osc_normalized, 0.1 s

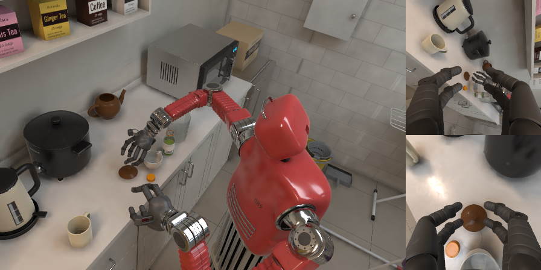R 462 -401 100, 58 10 -81, 17 -99 0, 39, tips 19 -27 146, 18 27 146, -18 27 146, -18 -28 146. L 473 -12 317, 41 -81 -42, -18 -52 84, 44, tips 18 30 147, 18 -30 147, -18 -30 147, -18 30 147. Camera 564 553 1080, -31 -70 -64, -95 28 16

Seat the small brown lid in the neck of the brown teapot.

[0.016, 0.004, -0.072, 0.000, 0.000, 0.000, 0.49, 0.000, 0.033, -0.006, 0.000, -0.041, -0.006, 0.000, -0.041, -0.006, 0.000, 0.039, -0.006, 0.000, 0.000, 0.000, 0.000, 0.000, 0.000, 0.30, 0.000, 0.000, 0.000, 0.000, 0.000, 0.000, 0.000, 0.000, 0.000, 0.000, 0.000, 0.000]
